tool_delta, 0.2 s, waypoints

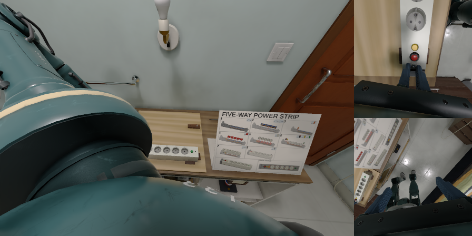R 381 164 4, 0 100 0, 68 0 -73, 110. L -245 526 329, 0 100 0, -26 0 -97, 15. Base. Head 47 45. Camera 601, 0 70 71, 100 0 0

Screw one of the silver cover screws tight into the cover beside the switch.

R500500500 L501504500500500440500 B500500500
